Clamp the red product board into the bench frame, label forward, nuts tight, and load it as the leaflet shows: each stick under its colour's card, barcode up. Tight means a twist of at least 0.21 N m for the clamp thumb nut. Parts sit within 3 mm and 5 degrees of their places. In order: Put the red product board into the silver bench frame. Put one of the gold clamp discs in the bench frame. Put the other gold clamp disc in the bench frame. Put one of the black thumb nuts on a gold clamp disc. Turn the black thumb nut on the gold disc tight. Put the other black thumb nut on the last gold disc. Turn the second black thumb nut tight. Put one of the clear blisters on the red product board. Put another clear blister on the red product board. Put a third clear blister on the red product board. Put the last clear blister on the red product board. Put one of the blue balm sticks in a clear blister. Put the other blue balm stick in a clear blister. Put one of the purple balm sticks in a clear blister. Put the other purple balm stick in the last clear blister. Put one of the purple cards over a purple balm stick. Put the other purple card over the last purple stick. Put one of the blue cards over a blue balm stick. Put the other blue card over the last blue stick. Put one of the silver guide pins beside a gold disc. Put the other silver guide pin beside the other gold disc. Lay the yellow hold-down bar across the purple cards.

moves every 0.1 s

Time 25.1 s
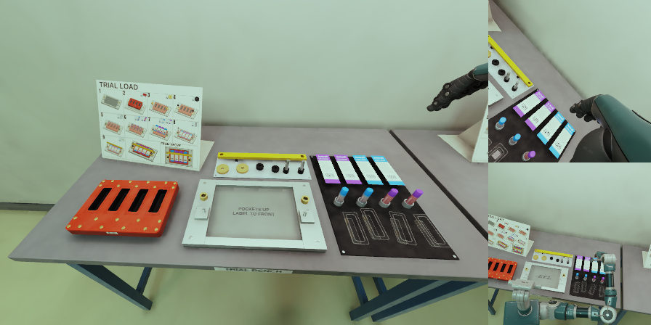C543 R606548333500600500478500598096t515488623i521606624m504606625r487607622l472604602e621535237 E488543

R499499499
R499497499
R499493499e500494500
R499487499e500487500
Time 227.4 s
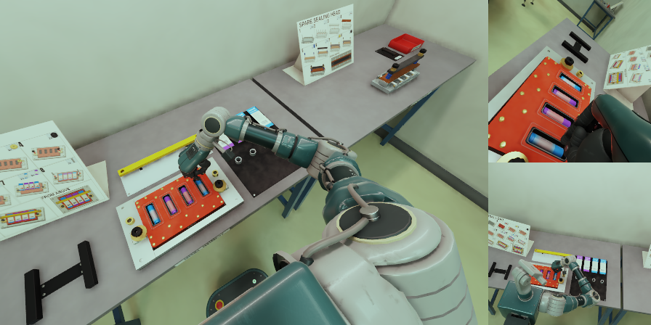C556 R461642331500600500414500449000t521544580i517548624m506543574r490540567l477538560e556604319 E470556

R499487498
R499492499
hold
hold
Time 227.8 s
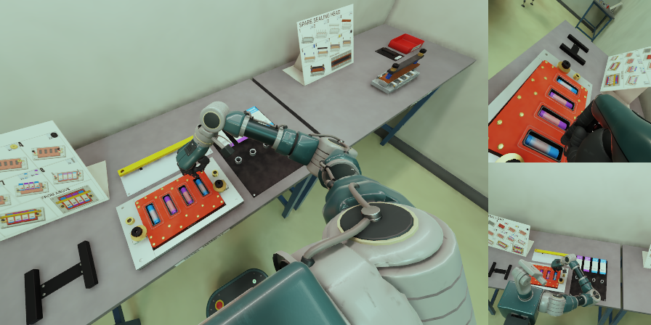C556 R461638331500600500414500449000t521544580i517548624m506543574r490540567l477538560e555603320 E470556

R500500498
hold
B500496505
B500488513
B501478523
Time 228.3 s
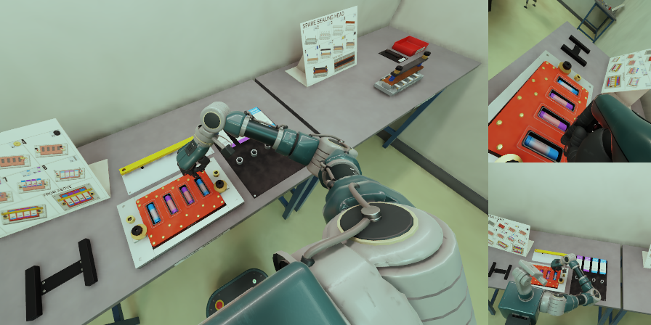C556 R462638331500600500414500449000t521544580i517548624m506543574r490540567l477538560e557603320 E470556

B501470531
B501463538
B502458543
B503455547
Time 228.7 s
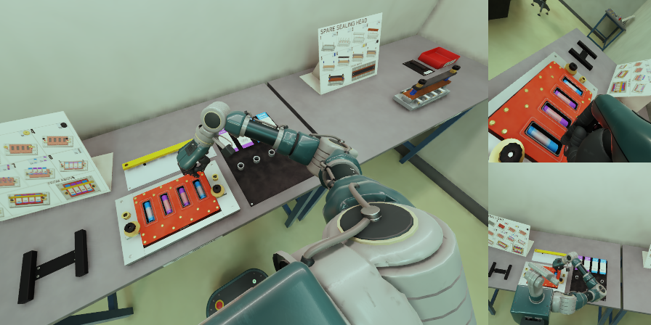C556 R461639331500600500414500449000t521544580i517548624m506543574r490540567l477538560e555603318 E470556

B503453549
B503453550
B503454549
B502457545
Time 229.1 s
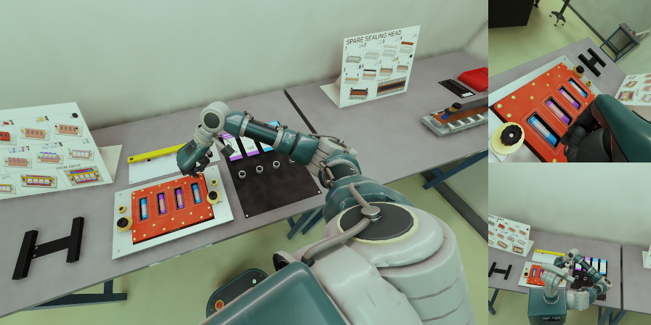C556 R461639331500600500414500449000t521544580i517548624m506543574r490540567l477538560e555603318 E470556

B502462540
B501469534
B501476527
B500483518
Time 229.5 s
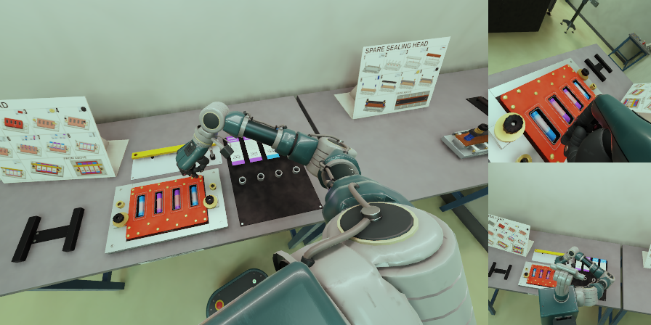C556 R460639331500600500414500449000t521544580i517548624m506543574r490540567l477538560e555603319 E470556

B500492508
hold
hold
hold
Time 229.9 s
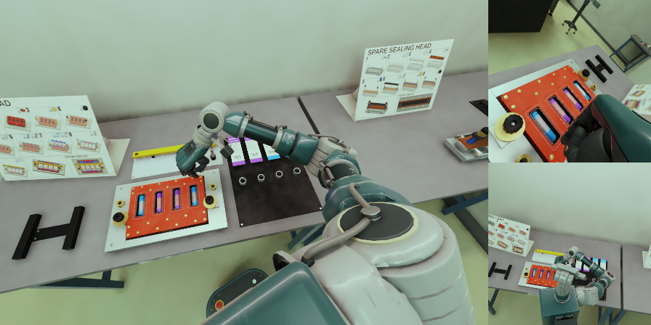C556 R461638331500600500414500449000t521544580i517548624m506543574r490540567l477538560e555603320 E470556

hold
hold
hold
hold
hold
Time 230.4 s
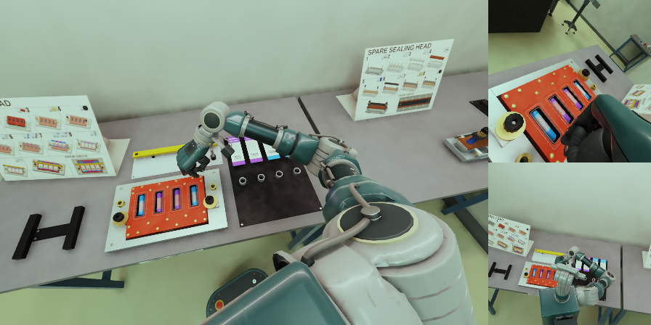C556 R461639331500600500414500449000t521544580i517548624m506543574r490540567l477538560e556603320 E470556

Ri500501500
Rt500500511i499512503
Rt497488533i497532504
Rt495461543i497544502l501501500
Rt495449531i499546497
